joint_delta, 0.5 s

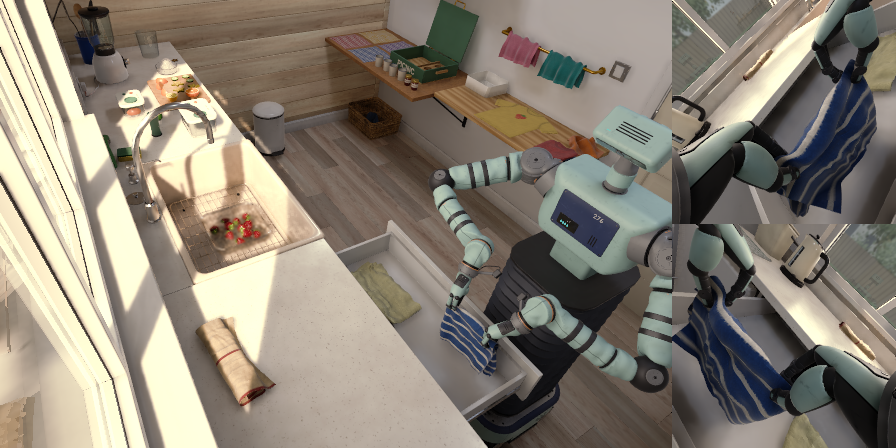R joints 58 49 -78 119 49 -78 103, 420 -78 927, -1 9 -100, 97 25 1, 0, tips 14 34 103, 16 47 104, 4 47 105. L joints 35 36 -50 118 50 -91 82, 421 73 926, -2 -9 -100, -96 27 -1, 2, tips 14 -31 104, 14 -46 105, 4 -45 105. Torso joints 335. Base. Camera 1249 468 2063, -40 -63 -67, -87 49 6

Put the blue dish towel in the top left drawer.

R492498497504494497505499t501515494i500489496m500495498 L491501496505493502501498t502481492i502514494m500505498
